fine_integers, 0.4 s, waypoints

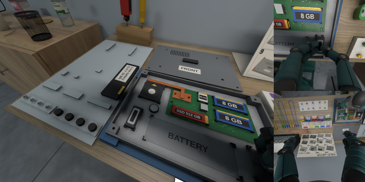R 398 -388 485, 0 0 -100, 0 100 0, 126, tips 0 -75 146, 12 74 147, -12 74 147. L 279 -169 51, 0 -1 -100, 0 -100 1, 5, tips 0 11 146, 12 -10 147, -12 -10 147. Base. Head 22 49. Camera 179 29 236, 61 24 -75, 37 -93 0
39760,-38805,48459,15,31388,12,12610,0,-7489,14558,1152,7364,14674,-1151,7364,14674,27855,-16934,5109,31345,-43,-58,452,0,1130,14583,1152,-1045,14683,-1152,-1019,14717,0,0,0,3790,8511

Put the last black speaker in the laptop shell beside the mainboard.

39794,-38803,48438,-1,31404,0,12610,0,-7487,14559,1152,7360,14675,-1152,7360,14675,27847,-16591,4314,31348,-271,-77,0,0,-64,14043,1152,-142,14314,-1151,10,14282,19,-32,3,3789,8508
